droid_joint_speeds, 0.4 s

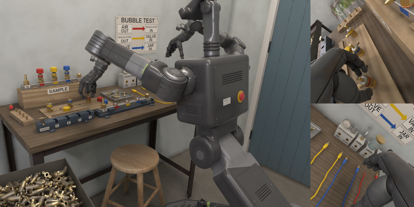R joints 119 58 -71 122 -97 98 -119, 452 -223 235, 0 0 -100, 100 0 0, 96, tips 15 -12 123, 21 106 124, 4 106 125, -13 107 122, -28 104 102. L joints 121 19 -126 71 93 -97 137, 604 242 47, 0 0 -100, 5 -100 0, 33, tips 15 -23 124, 24 -71 125, 6 -71 125, -10 -40 66, -21 -39 59. Torso joints 169. Base. Camera -509 857 479, 67 -66 -35, -69 -73 6

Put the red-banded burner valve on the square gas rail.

[0.00, 0.00, 0.00, 0.00, 0.00, 0.00, 0.00, 0.00, 0.000, 0.000, 0.000, 0.000, 0.000, 0.000, 0.000, 0.000, 0.000, 0.000, 0.000, 0.000, 0.000, 0.000, 0.000, -0.01, 0.00, 0.00, 0.00, -0.01, 0.01, 0.01, 0.68, 0.000, -0.005, 0.000, 0.000, 0.006, -0.001, 0.000, 0.005, 0.000, 0.000, 0.000, 0.000, 0.000, 0.000, 0.000, 0.000, 0.000, 0.000, 0.000]
